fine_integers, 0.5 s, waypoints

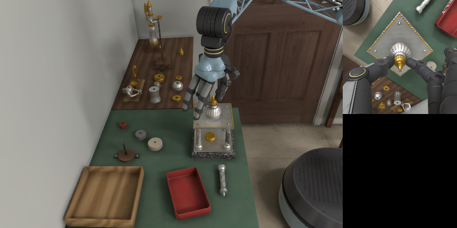R 659 376 219, 0 0 -100, 60 80 0, 23, tips 0 -24 175, 30 99 175, 0 22 178, -30 99 175. Camera 512 1175 808, 28 -73 -62, -95 -30 -8
65883,37649,21897,9881,29780,-35,2288,0,-2385,17533,3035,9945,17481,0,2233,17830,-3034,9941,17485

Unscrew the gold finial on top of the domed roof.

65889,37493,21937,20812,23486,-76,3512,0,-3030,17536,3034,11345,16581,0,2803,17784,-3034,11340,16585
